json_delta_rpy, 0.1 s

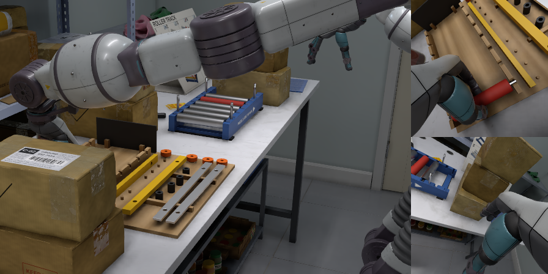R 304 -562 167, 0 0 -100, 94 -34 0, 119, tips 21 -14 152, 30 130 154, 6 130 155. L 807 436 37, 2 40 -92, 4 92 40, 12, tips 21 -34 153, 23 -79 155, 9 -54 88. Base. Camera 146 1512 617, 26 -90 -34, -96 -29 3

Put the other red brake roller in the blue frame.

{"left": {"position": {"x": 0.1, "y": -0.3, "z": 7.7}, "grip": 0.00, "middle": {"middle_x": 0.0, "middle_y": -0.2, "middle_z": -1.0}}}
